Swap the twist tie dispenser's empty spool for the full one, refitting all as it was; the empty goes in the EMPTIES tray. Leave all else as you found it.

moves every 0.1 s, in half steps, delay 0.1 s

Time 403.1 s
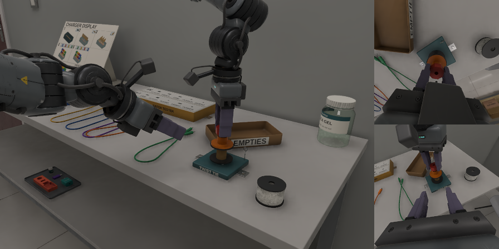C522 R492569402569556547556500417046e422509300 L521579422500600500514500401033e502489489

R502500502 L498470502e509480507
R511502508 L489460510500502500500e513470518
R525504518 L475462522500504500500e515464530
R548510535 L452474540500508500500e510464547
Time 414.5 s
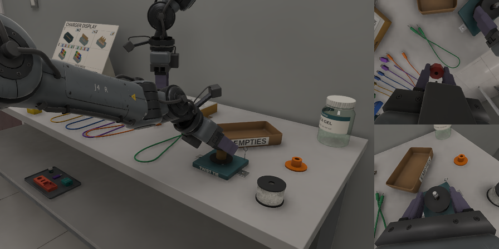C522 R523588423564563544556501417062e444521328 L481567454500600500493500400033e488486525

hold
R500500500500500500494
hold
R500500500500500500494
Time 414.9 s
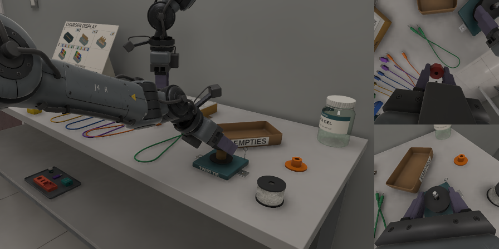C522 R523588424564563544556501417058e444521328 L481567454500600500493500400033e488486525

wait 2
R500484500
R500464500
R502440500
R502420500
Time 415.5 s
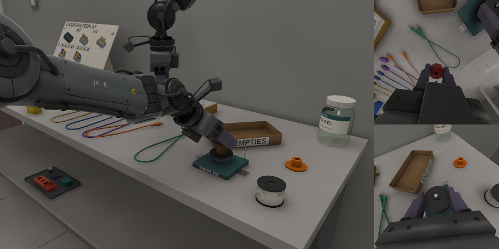C522 R523583423564563544556501417058e444520326 L481567454500600500493500400033e488486525

R502412502
R506416509
R515438530500494500500e518498511
R525462553500488500500e528504534
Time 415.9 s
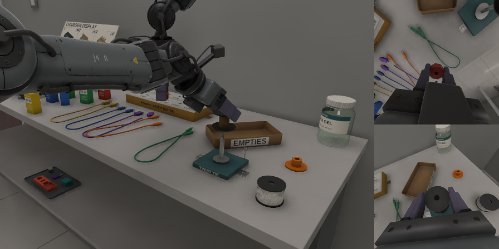C522 R524565425564563544557501418058e446518322 L481567454500600500493500400033e488486525

R536482575500484500500
R543496588500480500500
R545502594500478500500
R543510592500478500500
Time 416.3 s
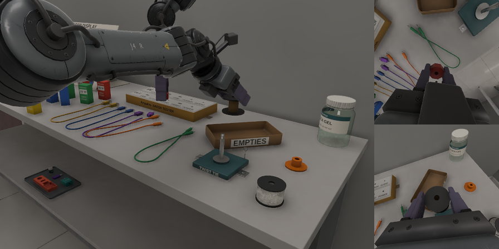C522 R533562442557563552567500426058e455518333 L481567454500600500493500400033e488486525

R541528589500480500500e544490584
R537550577500482500500
R525572557500486500500
R516582534500492500500
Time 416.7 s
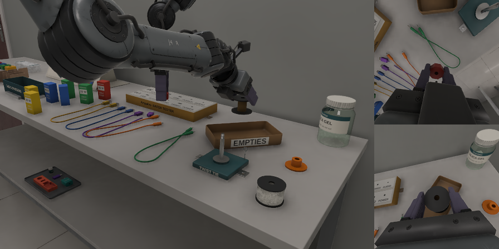C522 R541570460549563560577500436058e465516351 L481567454500600500493500400033e488486525

R506568513
R503546504
R500522498
R500506498
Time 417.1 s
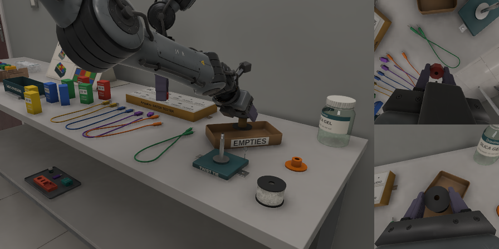C522 R543583463548563561579500438058e467514361 L481567454500600500493500400033e488486525

R500502498
hold
R500502500
R500512502
R503526504
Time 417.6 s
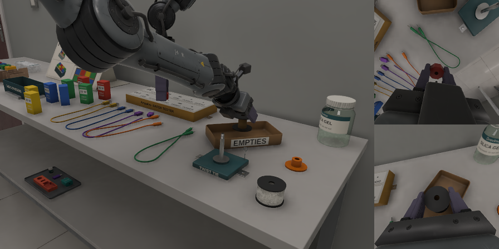C522 R543583463548563561579500438058e467514362 L481567454500600500493500400033e488486525

R503534506
R503538504
R502532502
R500520500
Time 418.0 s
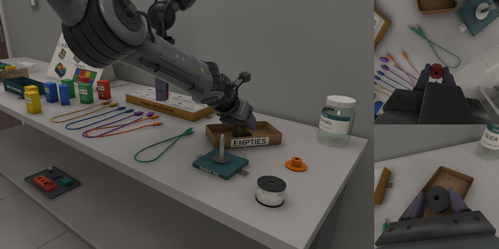C522 R543590464548563561579500438058e467514367 L481567454500600500493500400033e488486525

R500510498
hold
hold
R500504498500500500517
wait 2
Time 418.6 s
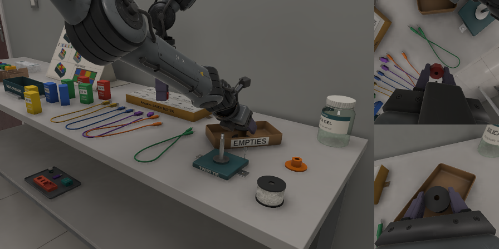C522 R543592464548563561579501438058e467513369 L481567454500600500493500400033e488486525

hold
hold
hold
R498498500
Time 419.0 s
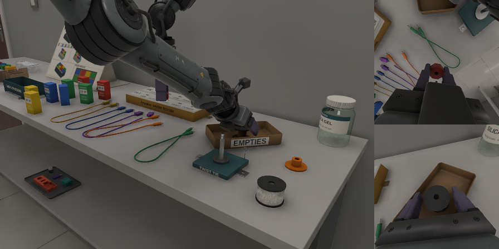C522 R543593464548563561579501438075e467513370 L481567454500600500493500400033e488486525

R495484495
R490468487
R485446470e485518432
R481432455500504500500
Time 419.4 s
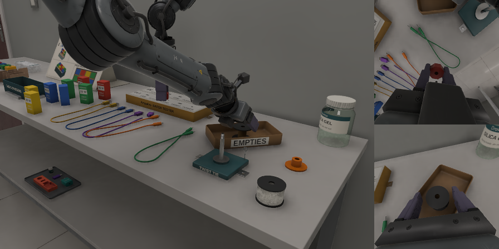C522 R542588462548563561579501438075e467514365 L481567454500600500493500400033e488485525

R485444430500510498500
R492464412502514498500
R496480399502518498500
R497488393502520498506e456506418
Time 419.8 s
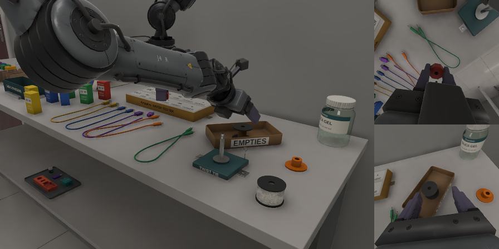C522 R539577446553562557573500432075e461518345 L481567454500600500493500400033e488485525

R496496389502520498500e453502422
R496502389502520498500e454498428
R499508391502520498500
R499512391502520498500
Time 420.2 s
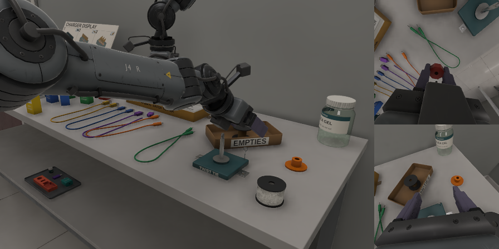C522 R538576421563561549562500421081e451518328 L481567454500600500493500400033e488485525

R499518391502520498500
R497524393502520498500
R496528397502520498500
R497530405502518498500
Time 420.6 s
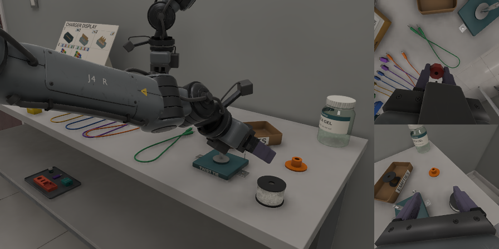C522 R538580398570559540549500413081e443515315 L481567454500600500493500400033e488486525

R498524427502514498500
R501516453502510498500
R498510478
hold
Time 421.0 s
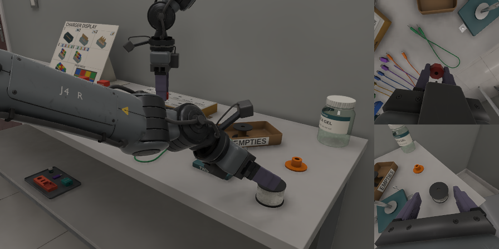C522 R537585383574558533541500409081e437513309 L481567454500600500493500400033e488486525

hold
hold
R511510506
R524520508
R532528513498500500500
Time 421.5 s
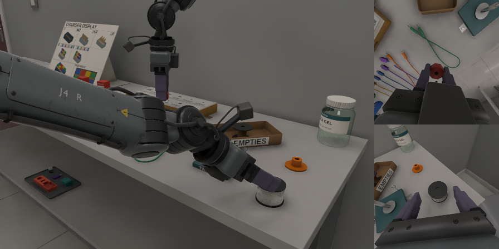C522 R538586383574558533541500409081e438514310 L481567454500600500493500400033e488486525

R534532513498500502500
R529528514
R522518509
R509508505
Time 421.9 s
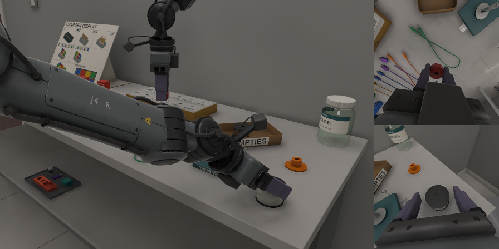C522 R545592386574558533541500409081e443516317 L481567454500600500493500400033e488486525

hold
R500500500
hold
R500500500500500500494
hold
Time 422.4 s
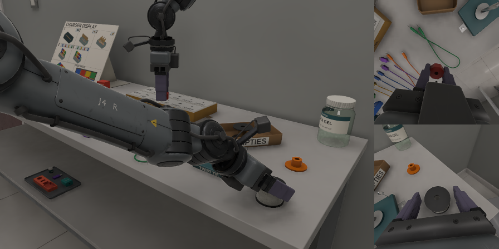C522 R546593387574559533541500409081e444517319 L481567454500600500493500400033e488486525

hold
hold
R500500500500500500494
hold
R500500500500500500494
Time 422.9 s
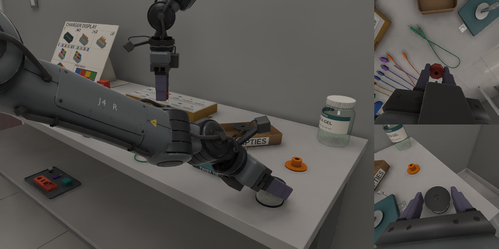C522 R546593387574559533541500409069e444517319 L481567454500600500493500400033e488486525

hold
R500500500500500500494
hold
R500500500500500500494
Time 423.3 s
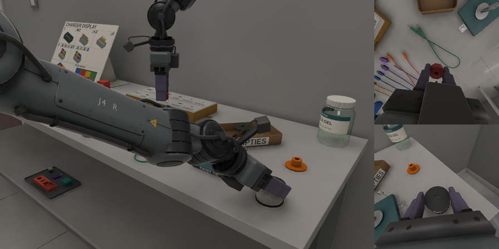C522 R546593387574559533541500409060e444517319 L481567454500600500493500400033e488486525

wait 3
R500484500
R500464502
R497436507
R492416513500498500500e487486470
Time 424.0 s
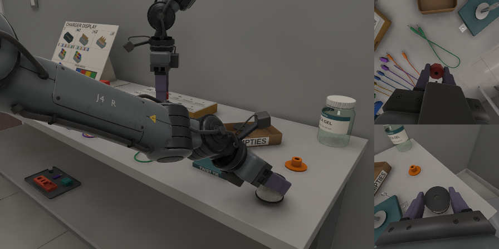C522 R546590387574559533541500409060e444516317 L481567454500600500493500400033e488486525

R482412529500496500500e488488476
R473420547500494498500
R462436565500490498500
R452452581502488500500
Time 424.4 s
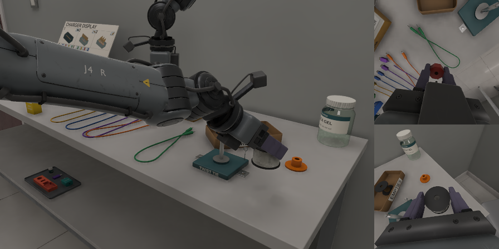C522 R542572393573559535543500410060e442513311 L481567454500600500493500400033e488485525

R446470590502488500500
R444486592500488500500
R445498588500488500500
R453502576500490500500
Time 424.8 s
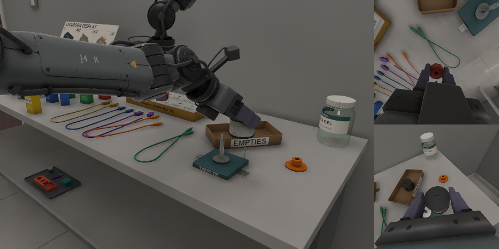C522 R531564412570559541551500414060e442516316 L481567454499600500493500400033e488485525

R469514547500492500500
R485522523
R495516507
hold
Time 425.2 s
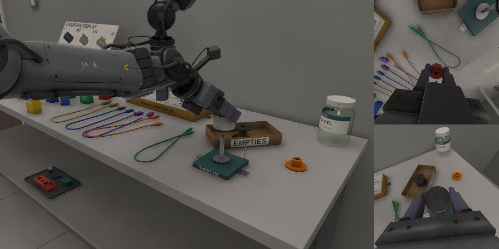C522 R524567423567559545556500417060e441519322 L481567454500600500493500400033e488485525

hold
hold
hold
R502508498
R502518498
